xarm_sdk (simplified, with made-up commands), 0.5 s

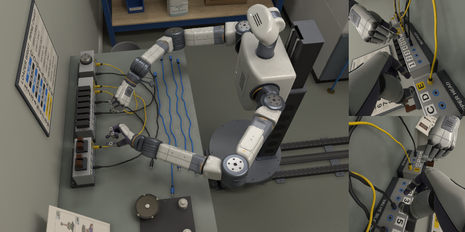R 727 68 104, 78 -4 -63, 4 100 -1, 9, tips 15 30 124, 15 64 125, 6 43 74, -10 40 66, -22 39 59. L 742 246 115, 94 1 -35, -1 100 -2, 9, tips 15 -30 124, 16 -64 125, 6 -43 74, -10 -40 66, -22 -39 59. Base. Camera 531 989 1322, -5 -57 -82, -99 11 -2
right.set_servo_cartesian([727.3, 68.1, 103.6, -178.8, 51.0, 178.8])
right.set_gripper_position(76)
right.move_thumb(15.2, 29.9, 123.8)
right.move_index(15.3, 63.7, 125.2)
right.move_middle(6.3, 43.4, 74.3)
right.move_ring(-9.7, 40.1, 65.7)
right.move_little(-21.7, 39.3, 59.0)
left.set_servo_cartesian([742.2, 245.8, 115.2, -177.1, 69.6, -176.6])
left.set_gripper_position(82)
left.move_thumb(14.6, -29.5, 124.2)
left.move_index(15.7, -64.2, 125.1)
left.move_middle(6.3, -43.5, 73.8)
left.move_ring(-9.9, -40.4, 66.2)
left.move_little(-21.7, -39.2, 59.3)
base.move(0.0, 0.0, 0.0)

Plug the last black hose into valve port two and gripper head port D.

right.set_servo_cartesian([721.6, 44.5, 112.5, -168.5, 51.5, 170.4])
right.set_gripper_position(78)
right.move_thumb(15.2, 30.1, 123.8)
right.move_index(15.3, 63.4, 125.2)
right.move_middle(6.2, 43.1, 74.3)
right.move_ring(-10.4, 39.9, 66.1)
right.move_little(-21.3, 39.4, 58.7)
left.set_servo_cartesian([711.7, 280.4, 121.0, -166.8, 50.5, -163.7])
left.set_gripper_position(85)
left.move_thumb(14.1, -28.8, 124.2)
left.move_index(15.3, -63.7, 125.1)
left.move_middle(6.2, -43.5, 74.0)
left.move_ring(-10.0, -40.3, 65.4)
left.move_little(-21.3, -39.1, 58.9)
base.move(0.2, 0.0, 0.0)
